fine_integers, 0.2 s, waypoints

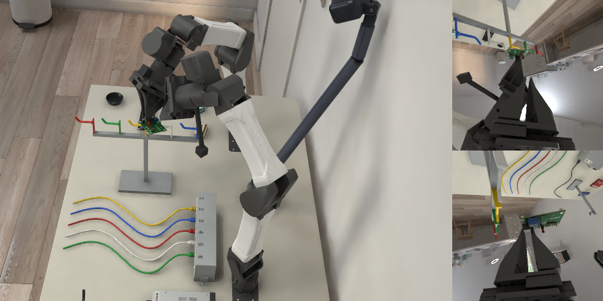R 346 -4 318, 49 47 -73, -53 83 18, 13. L 299 81 389, 60 -53 -61, 79 52 32, 8. Camera 255 1144 1360, -8 -70 -71, -100 1 10
34588,-395,31793,-6036,23699,4708,1273,29918,8092,38944,12030,18744,-1702,753

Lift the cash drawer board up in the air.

34031,579,31730,-6103,23590,4781,273,30215,7497,38703,12179,18797,-1756,754
